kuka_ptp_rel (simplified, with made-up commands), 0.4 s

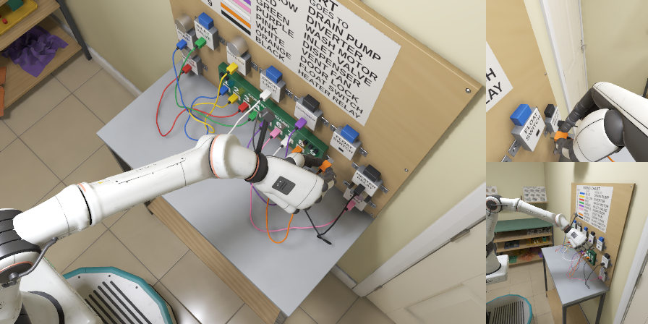R joints 15 21 90 135 -37 -39, 791 -283 286, 69 0 -72, -3 -100 -3, 3, tips 22 50 176, 23 83 178, 9 64 89, -14 61 80, -31 60 72. Torso joints 493. Base. Camera 362 -459 1368, 27 27 -92, 69 -72 -1

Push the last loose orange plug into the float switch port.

PTP_REL {A1 -0.54, A2 2.89, A3 -4.09, A4 1.01, A5 -1.03, A6 -0.77}
GRIP(0.0)
